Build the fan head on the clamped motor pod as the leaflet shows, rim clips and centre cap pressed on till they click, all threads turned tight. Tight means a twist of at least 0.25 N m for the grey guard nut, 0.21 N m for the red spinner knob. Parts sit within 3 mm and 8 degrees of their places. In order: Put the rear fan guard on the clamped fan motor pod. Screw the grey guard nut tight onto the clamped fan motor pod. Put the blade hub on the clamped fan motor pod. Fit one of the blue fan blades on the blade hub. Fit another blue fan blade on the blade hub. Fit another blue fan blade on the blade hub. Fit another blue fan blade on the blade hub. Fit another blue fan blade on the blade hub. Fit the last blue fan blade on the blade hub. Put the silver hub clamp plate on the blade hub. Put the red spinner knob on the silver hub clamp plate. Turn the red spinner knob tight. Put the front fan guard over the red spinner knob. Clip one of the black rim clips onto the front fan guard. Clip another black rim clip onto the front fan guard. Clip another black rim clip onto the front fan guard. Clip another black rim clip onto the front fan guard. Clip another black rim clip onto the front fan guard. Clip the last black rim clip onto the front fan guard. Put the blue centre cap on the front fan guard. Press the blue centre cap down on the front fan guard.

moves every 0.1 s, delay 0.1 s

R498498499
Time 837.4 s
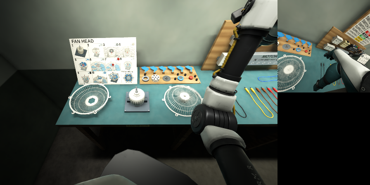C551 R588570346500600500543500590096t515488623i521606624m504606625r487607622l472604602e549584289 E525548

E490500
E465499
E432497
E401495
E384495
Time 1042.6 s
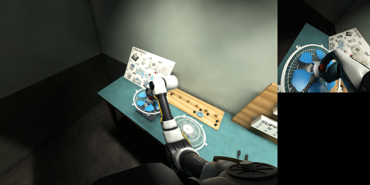C546 R516643378500600500451500587019t511528624i523562625m506562625r490542557l478542551e534627286 E485546

R500498499501511500500
R500498500501511499500t511537483
R500498500500511499500
R500498500500511500500
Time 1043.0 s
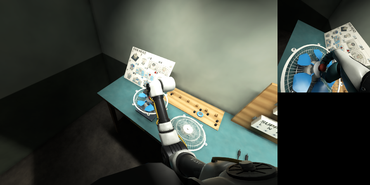C546 R516643378500600500465500594018t511528624i523562625m505561625r490543556l478542551e531628284 E485546

R500498499500511500500
R499498499500512500500
R499498499500512499500
R499498499500511499500t511538482
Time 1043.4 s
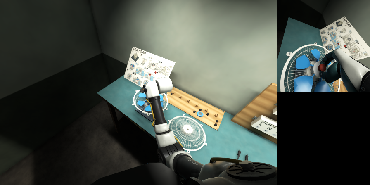C546 R516643378500600500480500598018t511528624i523562625m505561625r490543556l478542551e526628282 E485546

R499498499500508500500
R500498500500506500500
R500498500500505500500t513538482
R499498499500504500500
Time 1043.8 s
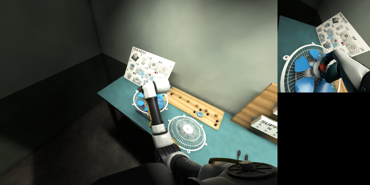C546 R516643378500600500489500599018t511529624i523562625m505561625r490543556l478542551e524628282 E485546

R499498499500504500500
R499498500500504499500
R499498500500505499500
R499498499500505500500
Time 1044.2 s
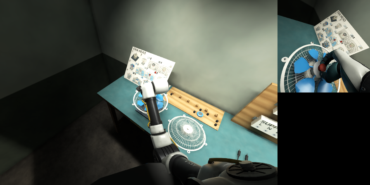C546 R516643378500600500494500600018t511529624i523562625m505561625r490543556l478542551e523628282 E485546

R499498499500504500500t514538482i497480492
R499498500500504500500
R499498500500504500500
R499498499500505500500
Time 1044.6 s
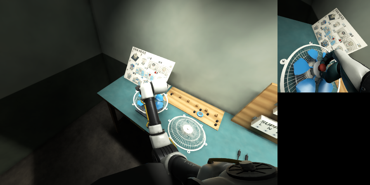C546 R516643378500600500499500600018t511529624i524562625m505561625r490543556l478542551e521628281 E485546

R499498500500507500500t515538482
R499498500500510500500
R499498499500498500500
hold
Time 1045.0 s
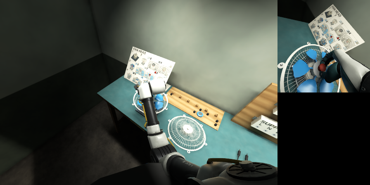C546 R516643378500600500505500600018t512529624i524562625m505561625r490543556l478542551e521627281 E485546

Rt516538481i496479491m500484492
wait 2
Rt510527490i498486495m499490495
Rt502507499i500496499m499497499
R498497499t500499500i500501500m500501500
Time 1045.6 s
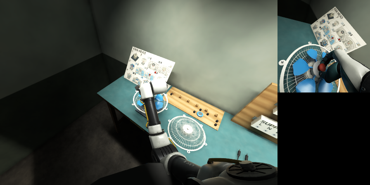C546 R516643378500600500501500600019t513528624i524563625m506561625r490543556l478542551e521628281 E485546

R498497499t500497500i500503500m500503500
Rt501495500i500507500m500507500r500500501l500500501
R499496499t503494500i500509500m500510500r500499502l501498503
R499493499i500506500m500509500r500498506l500499503
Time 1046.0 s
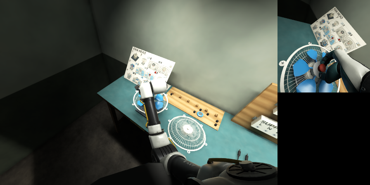C546 R516643378500600500501500600029t513523624i524568625m506566625r490542557l478542551e521627281 E485546

R500489499t502499500i500502500m500504500r500499504l500498505
R500483498l500499503
R500480499r500500502
R499485499t500501500l501500502
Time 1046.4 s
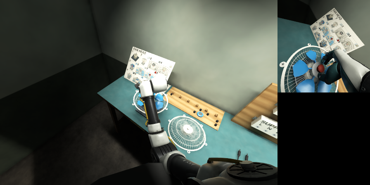C546 R516638377500600500502500600036t515521624i524572625m506572625r490541561l478539556e520626284 E485546

Rr500500502
Rr500500502
Rr500500502l500500502
Rr500500502
Rt500499500i500502500m500499500
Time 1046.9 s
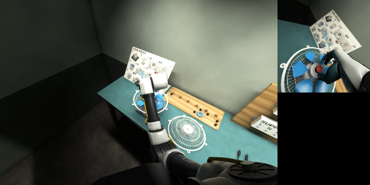C546 R516636378500600500501500600035t515522624i524572625m506572625r490541565l478539559e520626284 E485546

Rt499492502i498510502m499491496
Rt500480502i496522502m499479480
Rt500472499i494526499m500473461
Rt500475497i494522496m501482457r500499501
Ri495512496
